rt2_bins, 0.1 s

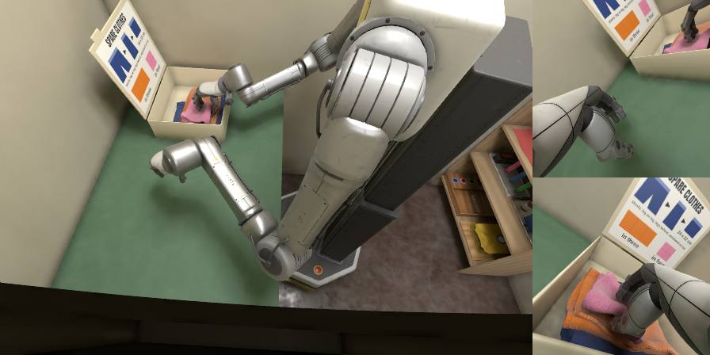R 617 -80 858, 20 4 -98, 97 16 20, 34, tips 14 25 134, 25 76 135, 7 76 135, -11 76 131. L 538 254 900, 0 0 -100, -98 17 0, 48, tips 13 -18 134, 25 -83 135, 6 -83 135, -11 -84 131. Base. Camera 112 554 1654, 17 -47 -87, -92 -39 3

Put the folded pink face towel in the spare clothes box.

0 128 127 129 128 128 128 171 128 128 128 128 128 128 128 128 128 128 128 128 128 128 128 128 128 128 135 128 128 128 128 128 128 128 128 128 128 128 128 128 128 128
